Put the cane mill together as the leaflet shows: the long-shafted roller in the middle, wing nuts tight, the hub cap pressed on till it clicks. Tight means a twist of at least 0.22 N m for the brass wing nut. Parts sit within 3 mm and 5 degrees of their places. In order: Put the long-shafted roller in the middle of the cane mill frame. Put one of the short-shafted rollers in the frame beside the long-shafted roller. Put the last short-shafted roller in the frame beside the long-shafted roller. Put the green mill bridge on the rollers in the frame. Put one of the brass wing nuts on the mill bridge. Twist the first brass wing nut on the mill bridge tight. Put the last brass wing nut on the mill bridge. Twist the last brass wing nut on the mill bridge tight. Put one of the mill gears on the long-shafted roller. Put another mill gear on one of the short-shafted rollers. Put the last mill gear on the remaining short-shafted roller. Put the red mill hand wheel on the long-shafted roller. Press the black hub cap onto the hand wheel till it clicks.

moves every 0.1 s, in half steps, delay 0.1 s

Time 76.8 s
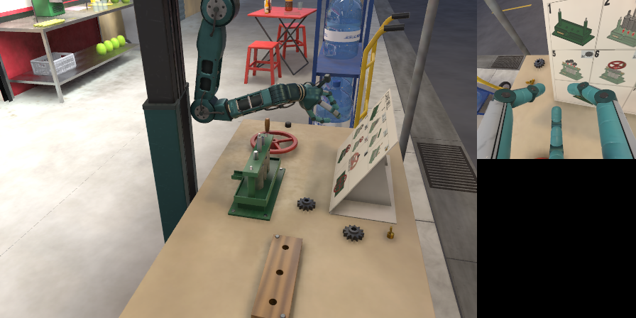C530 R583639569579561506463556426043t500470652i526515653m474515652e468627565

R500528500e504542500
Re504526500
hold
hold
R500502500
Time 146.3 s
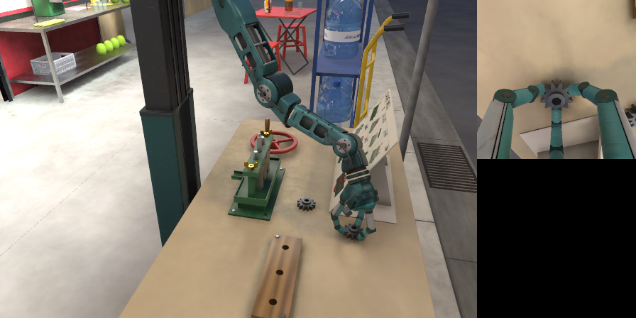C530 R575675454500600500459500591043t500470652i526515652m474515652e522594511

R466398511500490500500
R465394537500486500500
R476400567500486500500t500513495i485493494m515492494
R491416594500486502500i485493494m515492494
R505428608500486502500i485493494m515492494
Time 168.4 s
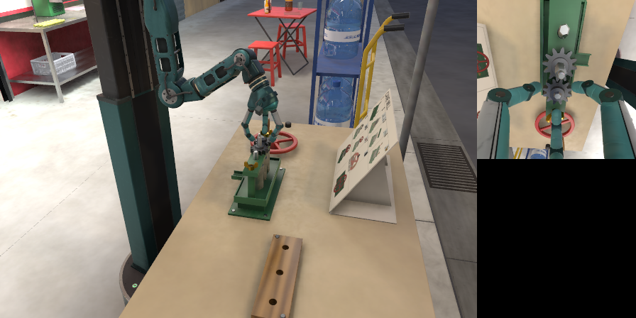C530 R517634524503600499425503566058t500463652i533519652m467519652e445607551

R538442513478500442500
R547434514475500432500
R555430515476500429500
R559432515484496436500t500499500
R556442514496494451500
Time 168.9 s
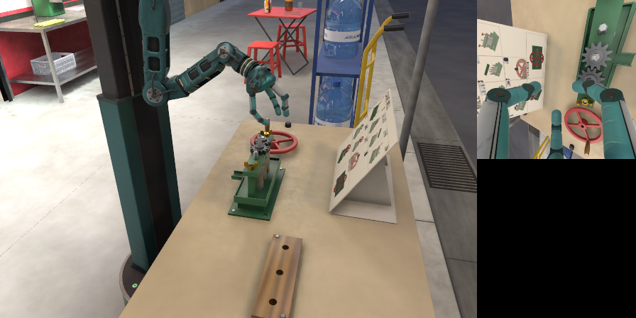C530 R528617526550584480439550561060t500462652i533519652m467519652e430606552

R547458508501494462500
R534476505502496468500
R518490504502496477500
R505496502500498487500
R500498500500500496500
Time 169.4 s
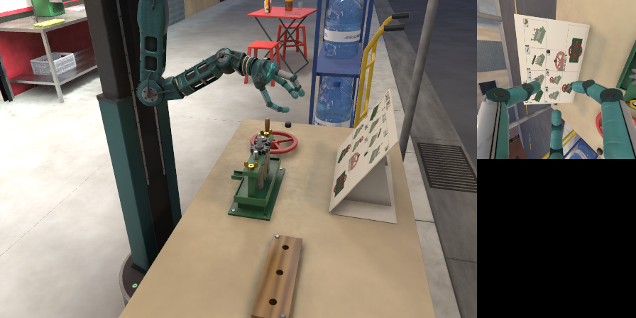C530 R540607529576563482457569558060t500461652i533519652m467519652e426605552

R500500500
hold
B497500505
B488500518
B476499538
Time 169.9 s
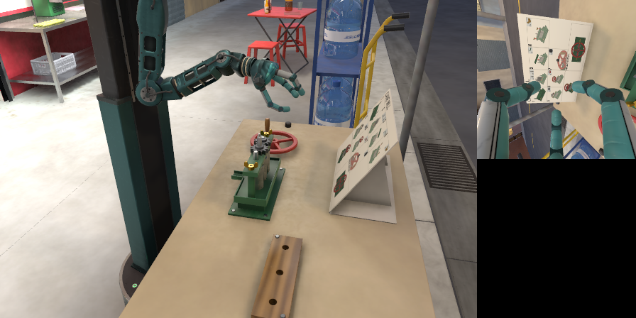C530 R540607529577561482458570558060t500461652i533519652m467519652e425605552

R494496505 B466498559
B460497570
R494496507 B459497570
B464497564
B473497550
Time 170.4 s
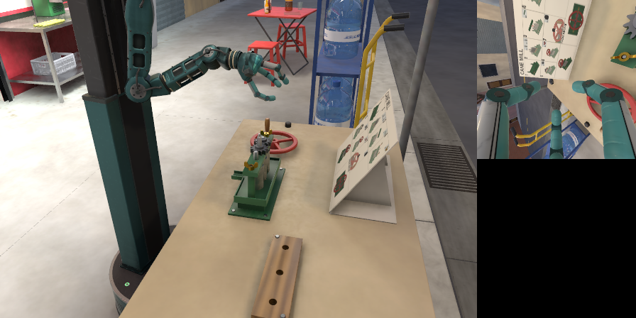C530 R529606558579561495449570550060t500461652i533519652m467519652e413605561

B485498530
R507504494 B499498515
B512499518
B525499532
B536500548
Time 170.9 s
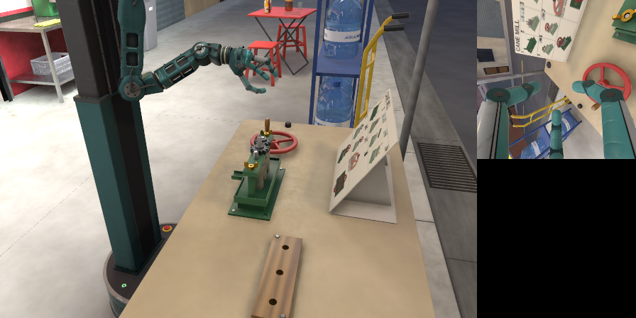C530 R524606574579561504444570544060t500461652i533519652m467519652e409605563

B543500559
B546501567
R502502502 B546501568
R500500504 B542501563
B535500552
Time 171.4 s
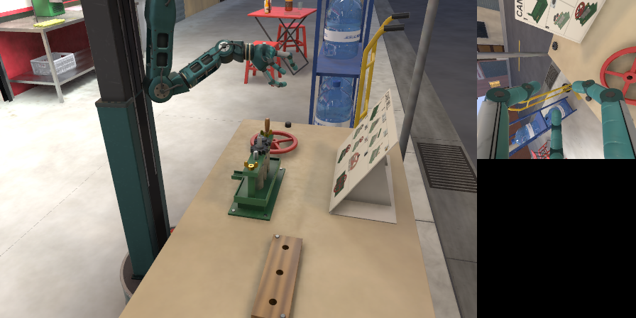C530 R544607593576561521436570531060t500461652i533519652m467519652e432605559

B524500537
B512499519
R492496497 B509499500
B518499480
B534498466
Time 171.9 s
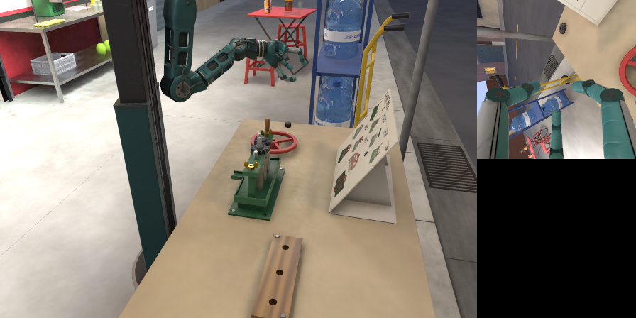C530 R552607605574561529433570524060t500461652i533519652m467519652e445605559

R515506496 B547497457
B556497452
R514506497 B558497451
B555497452
B546498459
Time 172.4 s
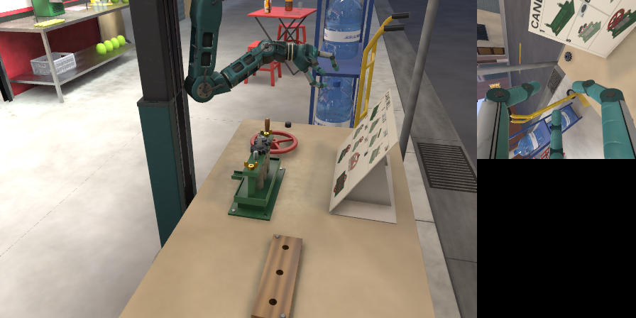C530 R582607584577561516437570534060t500461652i533519652m467519652e468605556

B533498471
R492496503 B517499486
hold
hold
hold
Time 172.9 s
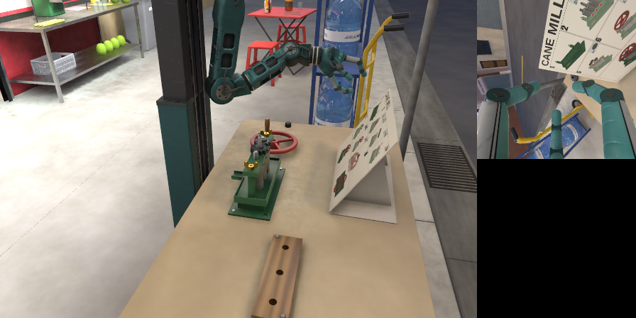C530 R598607569578561509441570540060t500461652i533519652m467519652e482605552

hold
R504502498
hold
hold
hold
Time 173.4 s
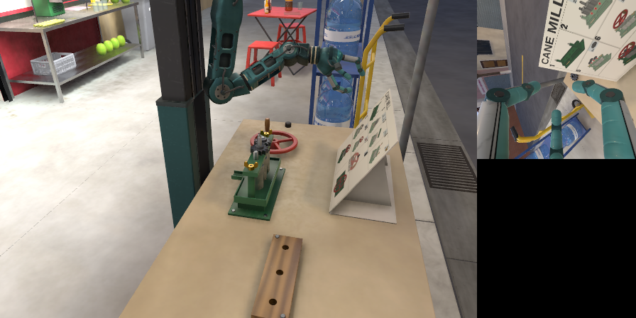C530 R597607569579561509441570540060t500461652i533519652m467519652e481605552

B500500500
R500504500
R502514500e500512500
R502526500e500528500
R500538500e500540500
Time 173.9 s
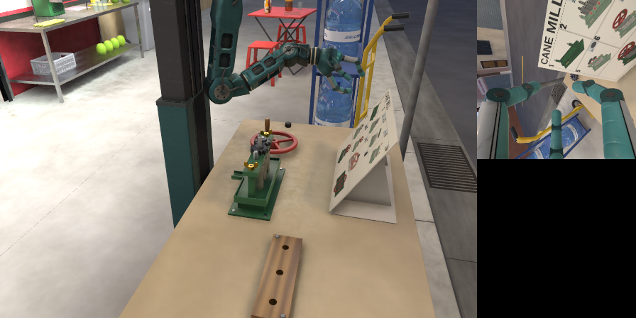C530 R597608570579561509441570540060t500461652i533519652m467519652e481606552

R498546500e498542500
R498552500e496542498
R500548500e498542500
R500544500e500542500
R500542500e500542500
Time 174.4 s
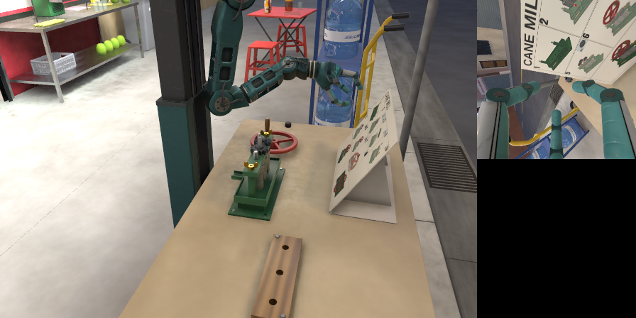C530 R597620570579561509441570540060t500461652i533519652m467519652e481617552

R500542500e500542500
R500542500e500542500
R500542500e500542500
R500542500e500542500
R500540500e500542500
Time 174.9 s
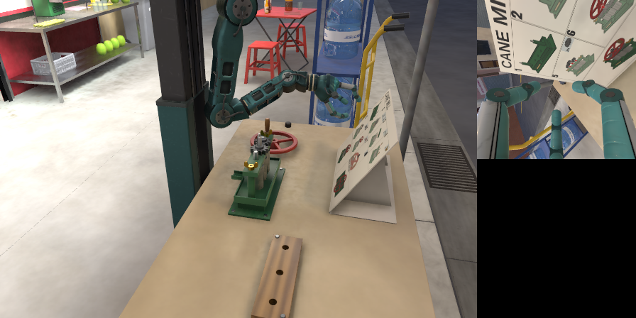C530 R597631570579561509441570540060t500461652i533519652m467519652e481628552

R500540500e500542500
R500542500e500542500
R500542500e500542500
R500538500e502542500
R500530500e504542502
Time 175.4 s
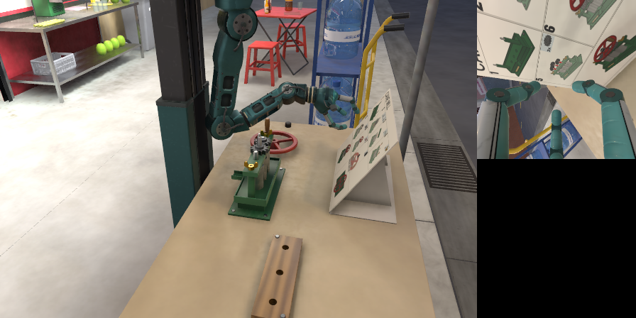C530 R597642570579561509441570540060t500461652i533519652m467519652e481639552

R500516500e504530502
hold
hold
R500502500
hold
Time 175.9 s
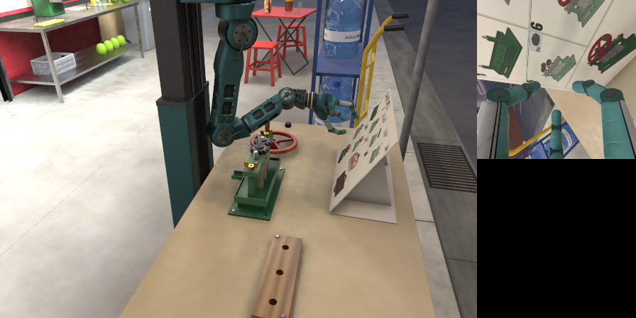C530 R597646570579561509441570540060t500461652i533519652m467519652e481645552

hold
R512498521502500498500
R524494548506498497500
R529492579514492496500
R532492601522488499500
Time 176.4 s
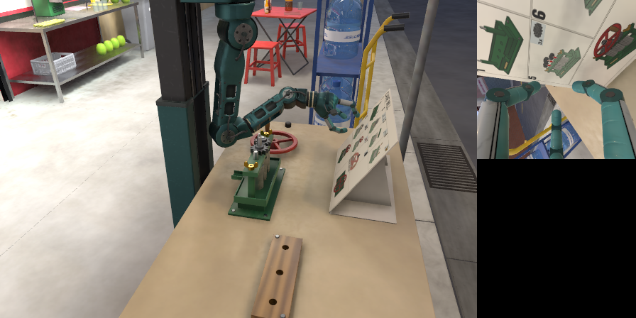C530 R599646574579560511442570541060t500461652i533519652m467519652e485646553

R539494610524488501500
R547498609521488504500
R562510602515490506500
R579522588509494509500
R589534558495498525500
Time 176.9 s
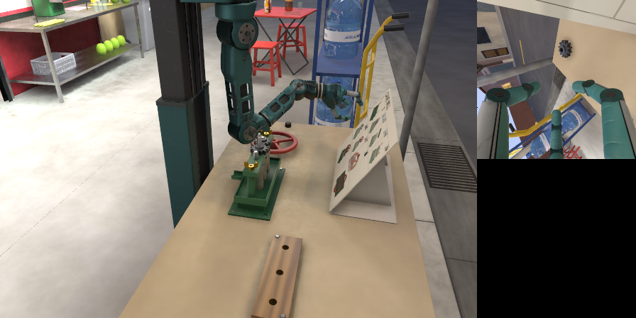C530 R611645602576558528436561547060t500461652i533519652m467519652e503647561

R592540528481500544500
R586542498474502557500
R576544479471500564500
R564542464471500564500
R555538455475500561500
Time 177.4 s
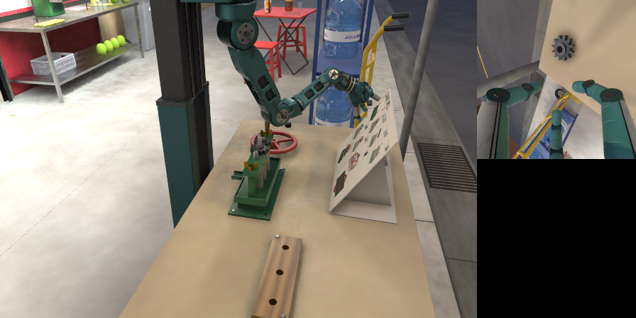C530 R631656609553583519419542541060t500461652i533519652m467519652e535636577

R547536452480500555500
R537534453485500544500
R526532463488500534500
R513528476494500519500
R505522489497500508500
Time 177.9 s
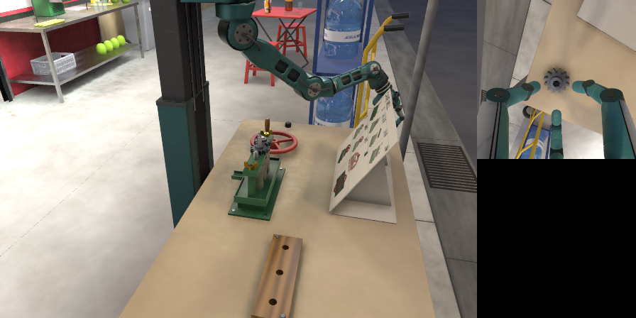C530 R643667596503600501407503536060t500461652i533519652m467519652e562613580

hold
hold
hold
R500502500
hold
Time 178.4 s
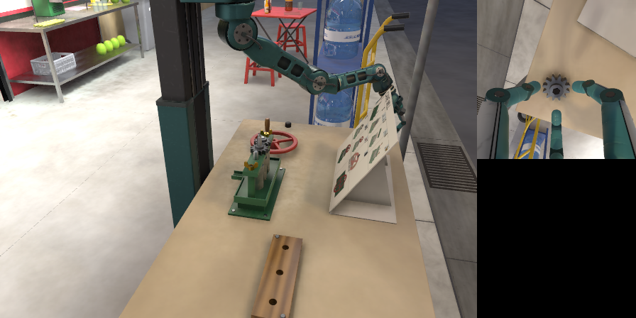C530 R644670595500600500407500536060t500461652i533519652m467519652e565610580

R498508500
R498522502502500498500
R500534502
R500534502
R500526500
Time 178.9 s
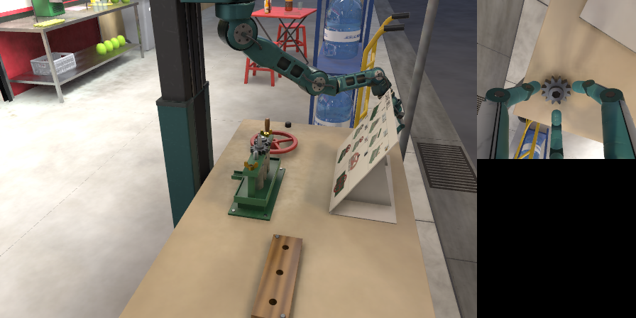C530 R644674595500600500407500536060t500461652i533519652m467519652e565610580

R500514500
hold
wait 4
R500502500
hold
hold
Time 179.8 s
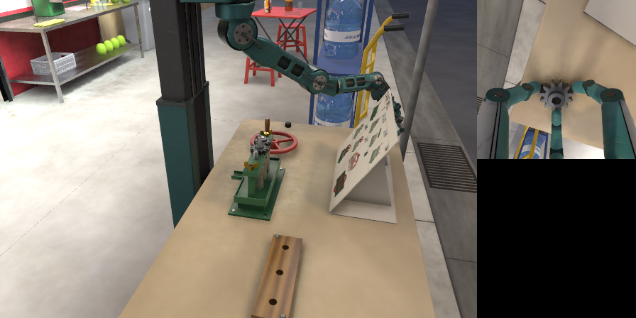C530 R644677595501600500407500536060t500461652i533519652m467519652e565609581

Rt500503500i497498500m504498500
Rt500504500i496498500
Rm504498500
Rt500504500i496498500m504498500
Rt500504500i496498500m504498500
Rt500499500m504498500
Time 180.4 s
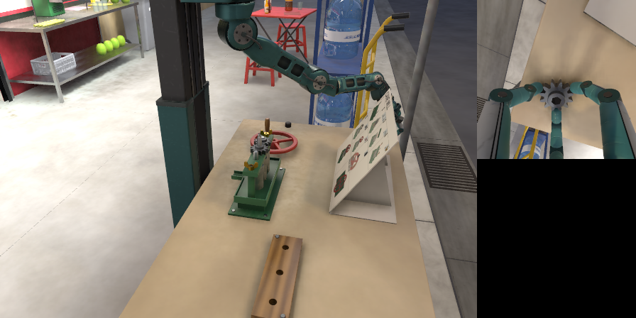C530 R644677595501600500407500536051t500466652i529517652m472516652e565609581

R500502500i496498500m504498500
Rt500503500i496498499m505497499
Rt500510498i489494496m511494496
Rt500515496i484491493m516491493
Rt500512496i484491494m516491493
Rm516491493
hold
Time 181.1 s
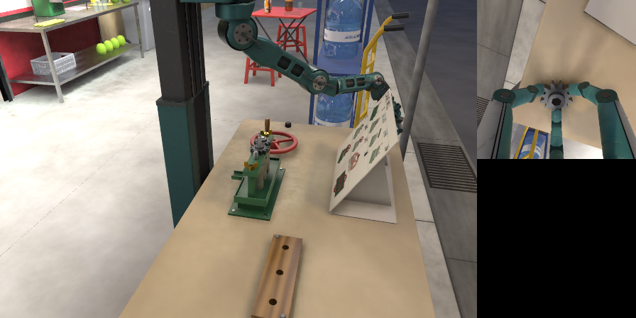C530 R644678595501600501407500536043t500470652i526515651m474515652e565609580

Ri486492494
hold
R500492500
R498468500
R493434505
R481402510
R470386516i485493494
R461376515i485493494
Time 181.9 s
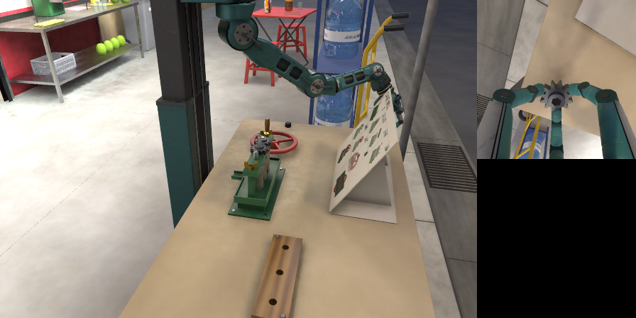C530 R642666596501600500407501536043t500470652i526515651m475515652e562613581

R451382508i485493494m516492493
R437390493i485493494m516492493
R427402476i485494494m516492493
R421422457i485494494m516492493
R426444450i485494494m516492493
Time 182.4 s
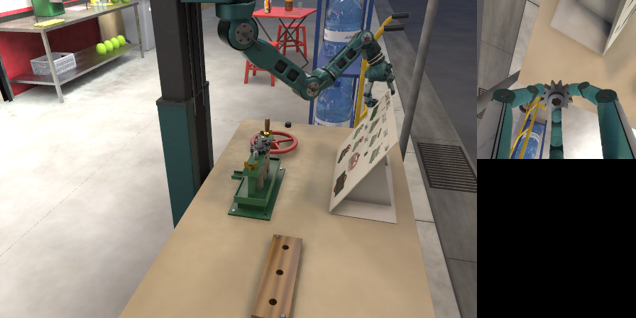C530 R627636596502600501407501536043t500470652i526515651m475515652e559616582

R443462458i485494494m516492493
R465476476i485494494m516492493
R485490490i485494494m516492493
R496496496i485494494m516492493
Ri485494494m516492493
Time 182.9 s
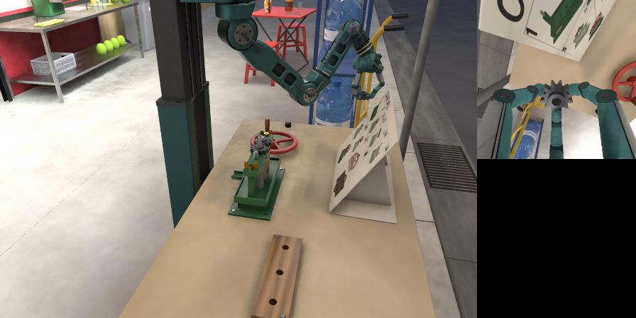C530 R615627588501600501407501536043t500470652i526515651m475515652e557620579

Ri485495494m516492493
Ri485495494m516492493
Ri485495494m516492493
R500498500i485495494m516492493
Ri484495494m516493493
Ri484495494m516493493
R500498500i484495494m516493493
Ri484496495m516493494
Ri484496495m516493494
R500498500i484496495m516493494 B496500497
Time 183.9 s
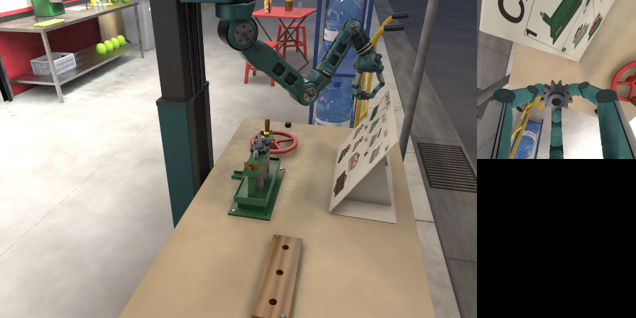C530 R615627588501600500407500536043t500470652i526515651m475515652e557619579

Ri484496494m517493493 B488500491
Ri484496494m517493493 B478500483
Ri484496494m517493493 B468501475
R492494499i484496494m517493493 B459501468
Ri484496494m517493493 B451502463
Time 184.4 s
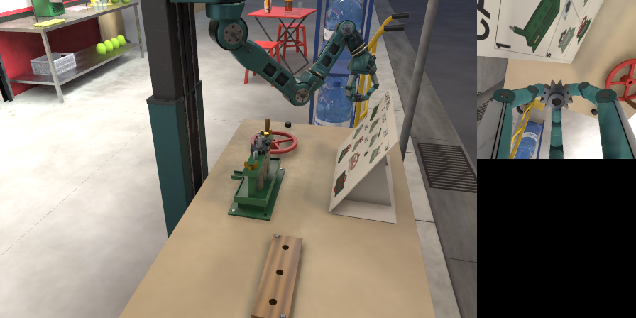C530 R606627583500600500409500541043t500470652i526515651m475515652e550619578

Ri484496494m517493493 B444502458
Ri484496494m517493493 B438503454
R498498500i484496494m517493493 B434503451
Ri484496494m517493493 B431503449
Ri484496494m517493493 B430503449
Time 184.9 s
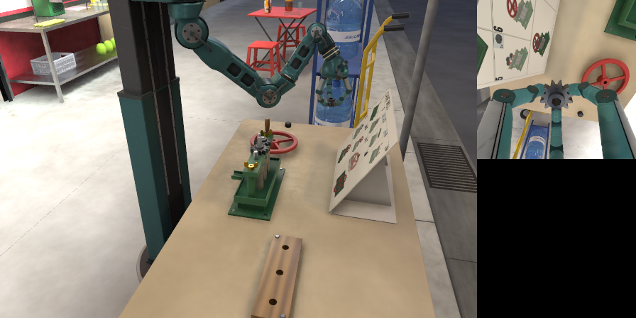C530 R578627572501600500417500555043t500470652i526515651m475515652e523619577

R500498500500502500500i484497494m517493493 B430504448
Ri484497494m517493493 B432503449
Ri484497494m517493493 B435503453
Ri484497494m517493493 B440503457
R501500502i484497494m517493493 B446502460
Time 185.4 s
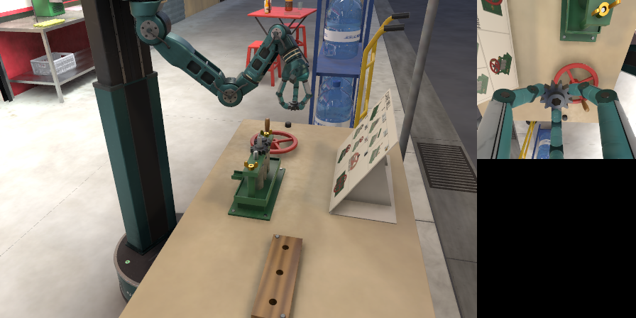C530 R547627567501600500428500569043t500470652i526515651m475515652e491619581

Ri484497495m517493494 B454502467
Ri484497495m517493494 B462501472
Ri484497495m517493494 B471501479
R504500499i483497495m518493493 B481501487
Ri483497495m518493493 B491501494
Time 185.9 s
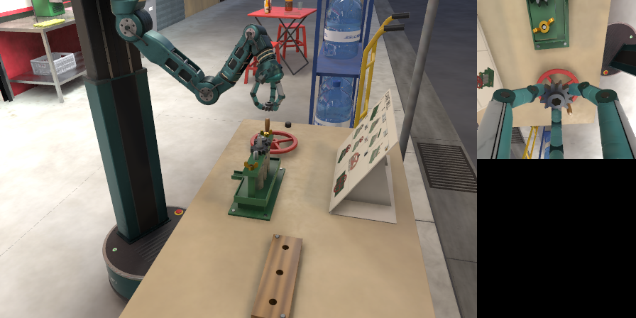C530 R524626567501600500437501578043t500470652i526515651m475515652e471619587

Ri483497494m517493493
R503502498i483497494m517493493
Ri483497494m517493493
Ri483497494m517493493
Rt500510496i483497494m517493493
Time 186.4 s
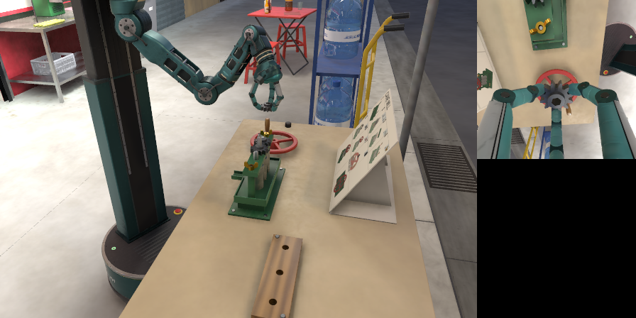C530 R523627567501600500437500578043t500470652i526515652m475515652e469619588

Ri483498494m518493493
Ri483498494m517493493
Ri483498494m517494493
Rt500509497i483498495m517494493
Ri483498495m517494493
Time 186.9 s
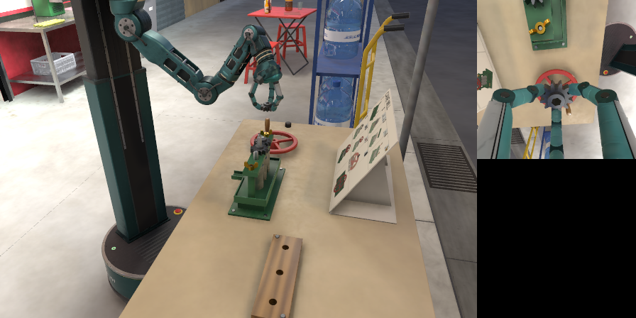C530 R523627567501600500437500578043t500470651i526515652m475515652e469619588

R497498490500502500500i483498495m517494494 B500500500
R495496466500506500500i483498494m517494493
R491494434500512500500i483498494m517494493
R489488404500518500500i483498494m517494493
R483480386500524500500i483498495m517494494
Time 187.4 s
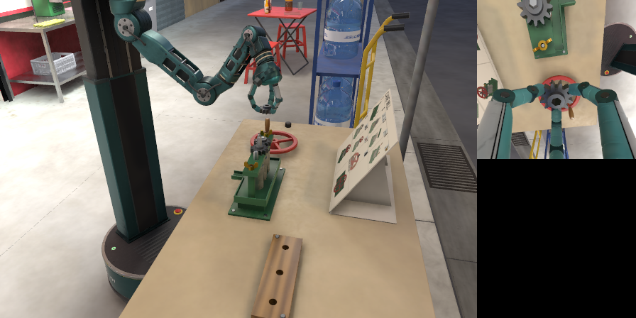C530 R522626557500600500442500582043t500470651i526515652m475515652e469618584

R475474379500530500500i483498495m517494494
R471470380499536498500i483498494m517494493
R468466379497540500500i483498494m518494493
R468464382498542501500i483498494m518494493
R469468384498548501500i483498494m518494493
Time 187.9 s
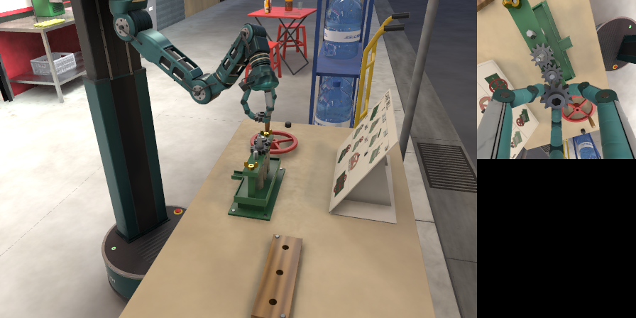C530 R515619525500600500470500595043t500470651i526515652m475515652e469610566

R472482391497552500500i483498494m517494493
R478506409497550500500i483498494m517494493
R487534435500542500500i483498495m518494493
R494562462500534500500i483498494m517494493
R500572483497522500500i483498495m517494494
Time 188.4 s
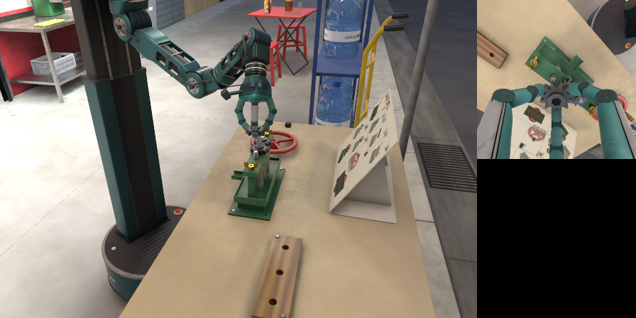C530 R509619502500600500509500600043t500470651i526515651m475515652e468600553

R499560496497512500500i483498494m517494493
R501534502i483498494m518494493
R501514502i483498494m518494493
R498502501500500500500i483498494m517495493
Ri483498495m517495494
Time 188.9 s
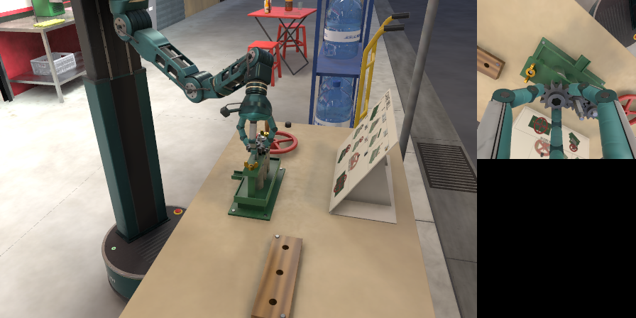C530 R509632500500600499520501598043t500470651i526515651m475515652e466604554

R500498500i483498494m518495493
Ri483498494m518495493
Ri483498494m518495493
Ri483498495m517495494
Ri483498495m517495494
Ri483498494m518495493
R500500500500504500500i483498494m518495493
R500502500i483498494m518495493
R500506500i483498494m518495493
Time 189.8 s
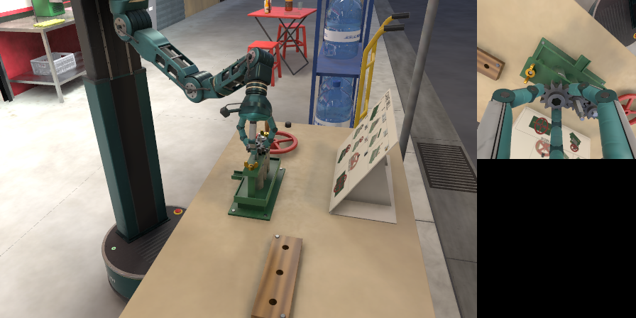C530 R509632500500600499522501598043t500470651i526515652m475515652e466604554

R498510501i483498494m518495493
R498512501i483498494m518495493
R500510500i483498494m518495493
R500510500i483498495m517496494
R500510500i483498495m517496494
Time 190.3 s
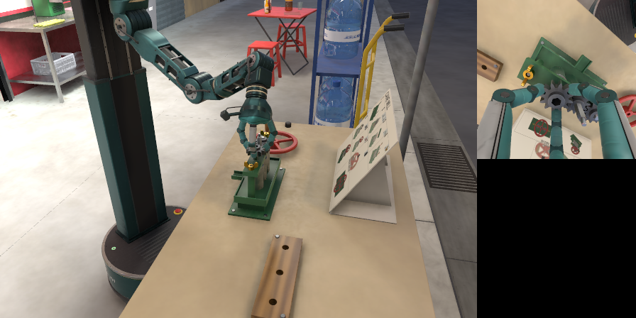C530 R509635500500600499522501598043t500470651i526515651m475515652e465605554

R500510500t499508497i483498495m518495494
R500510500i483498494m518495493
R500510500i483498494m518495493
R500510500i483498494m518495493
R500510500i483498494m518495493
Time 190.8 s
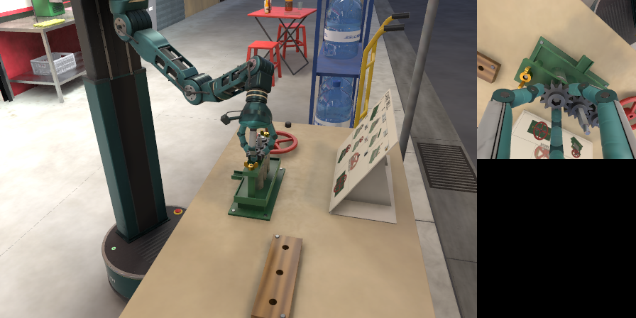C530 R509638500500600499522500598043t500470651i526515651m475515652e465606555

R500510500i483498494m518495493
R498510501i483498494m518496493
R498510501i483498494m518496493
R500506500i483498495m517496494
Ri483498495m517496494
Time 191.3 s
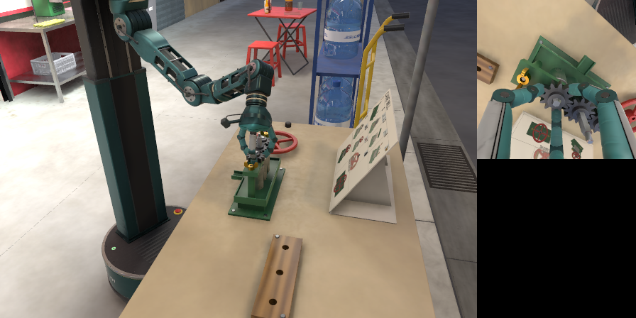C530 R509640500500600499522501598043t500470651i526515651m475515651e464608555

Ri484498495m517496494
Ri484498495m517496494
R499506498t500507498i488497496m513496496
R499506498501502502500t500503499i495499499m505499499
R500504500t500499500i501500500m499500500
R500504500t500499500
R500502500t500498500i501501500m499501500
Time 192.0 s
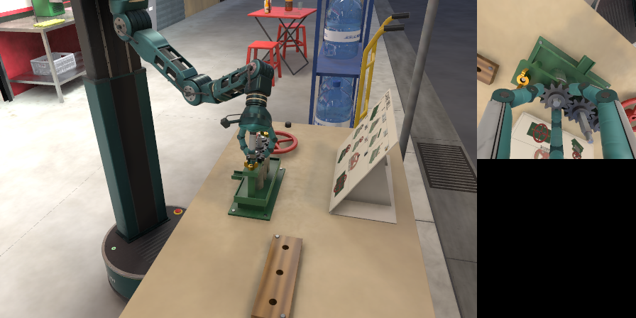C530 R509640500500600500523500597045t500469651i527515652m474515652e464607555

Rm499501500
hold
Rt500499500i501500500m499501500
R500502500
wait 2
R500476500t500494500i504502500m495503500
R500450500498498497500t500492501i505503500m493504501
R498438504485496483500t500495501
